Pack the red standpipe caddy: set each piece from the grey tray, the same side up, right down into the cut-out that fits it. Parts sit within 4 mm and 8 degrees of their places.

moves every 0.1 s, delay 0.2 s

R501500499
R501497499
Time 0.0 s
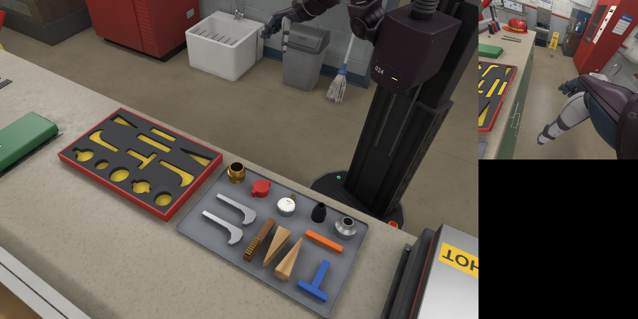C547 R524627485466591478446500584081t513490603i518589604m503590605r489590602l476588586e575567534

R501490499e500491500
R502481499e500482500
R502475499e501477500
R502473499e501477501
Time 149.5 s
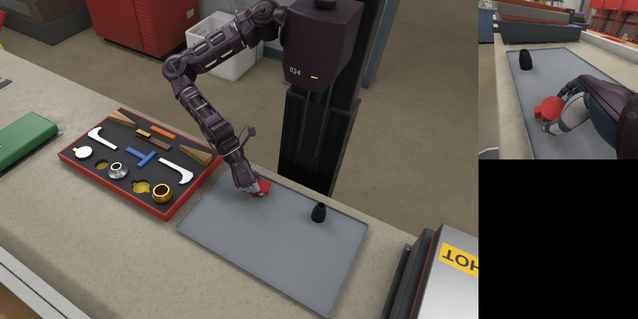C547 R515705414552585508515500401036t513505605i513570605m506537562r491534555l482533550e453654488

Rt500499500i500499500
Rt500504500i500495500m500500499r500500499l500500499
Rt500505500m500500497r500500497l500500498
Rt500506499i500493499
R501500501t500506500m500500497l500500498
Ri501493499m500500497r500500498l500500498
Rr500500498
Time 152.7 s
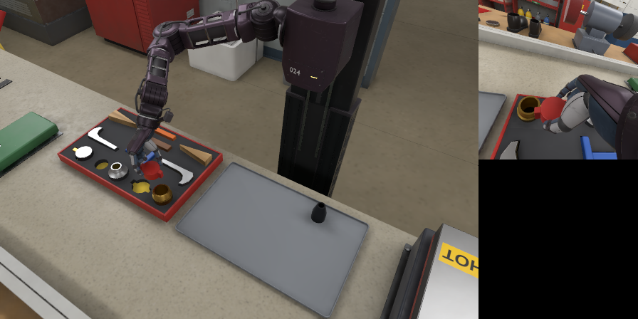C547 R436684414528592471421505439031t513508605i513566605m506537556r492535550l482534545e445637508

R491525500501504501500
R499516500
R501506500
hold
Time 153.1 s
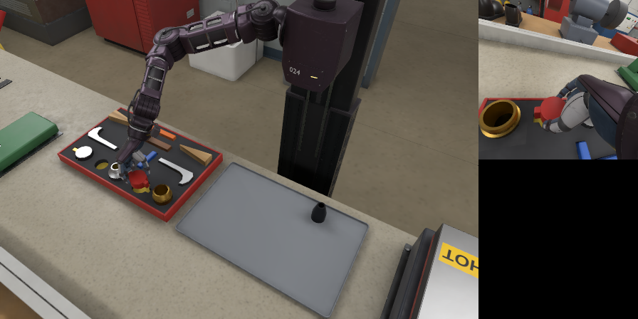C547 R425694413522593470412505452031t513508605i513566605m506537556r492535549l482534545e445640505

R502499500
hold
hold
hold
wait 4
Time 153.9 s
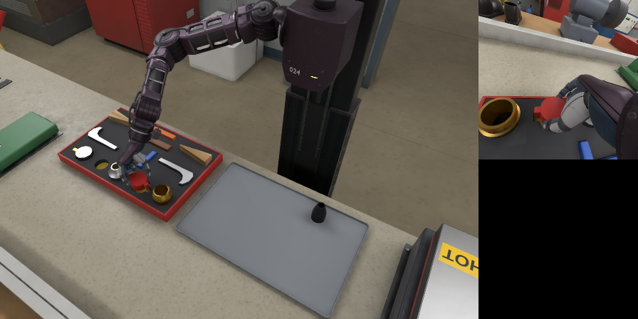C547 R425695413522593470412505452031t513508605i513566605m506537556r492535549l482534545e446641504

R501499500501500500500
R501501500503500501500
R501503500503500501500
R501505501
R501505500501500500500
R502503498
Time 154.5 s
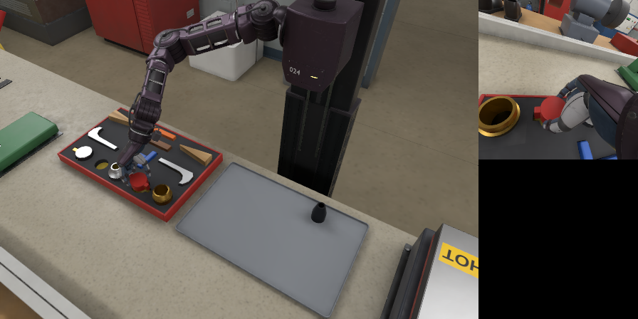C547 R425696413521594472412506452031t513508605i513566605m506537556r492535549l482534545e446641503

R502502497499500500500
R502502499496500499500
R501502502492500499500
R500503504490500498500
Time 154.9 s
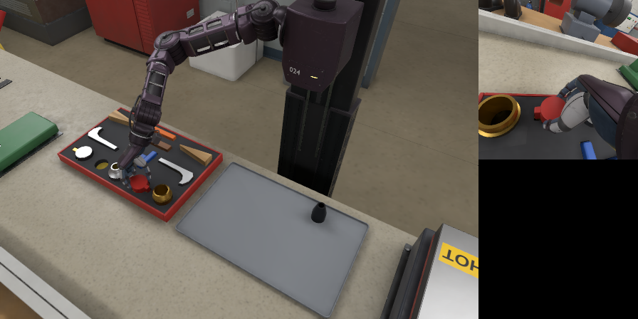C547 R425698413521594473412506452031t513508605i513566605m506537556r492535549l482534545e446642502

R500504505490500498500
R501505504493500498500
R501504502495500499500
R501503501497500500500
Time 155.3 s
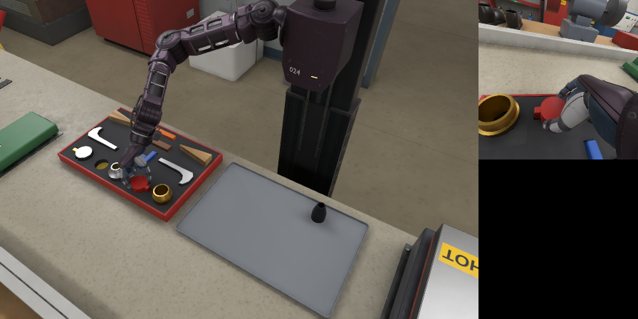C547 R425700414524589460412502452031t513508605i513566605m506537556r492535549l482534545e446643506

R501502501
R501501501
hold
hold
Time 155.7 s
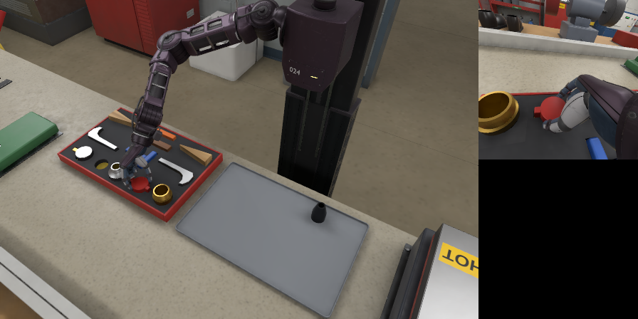C547 R425701414524587457412501452031t513508605i513566605m506537556r492535549l482534545e447645508

Rt501506500
Rt501503500i500497500
R501497500t500499500i500501500
R501492500t500498500i500502500
R503485500t500496500i500504500
R511474498500499500500t500495500i500505500
